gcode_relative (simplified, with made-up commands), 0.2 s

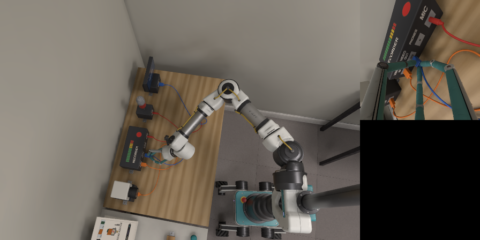R 691 -251 48, 69 -2 -72, -71 14 -68, 10, tips 0 -18 199, 7 3 200, -7 3 200. Camera 454 59 1619, 5 -32 -95, -100 -4 -4

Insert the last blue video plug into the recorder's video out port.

G91 G1 X3.8 Y-0.7 Z1.8 A0.0 B0.0 C0.0 S0.0
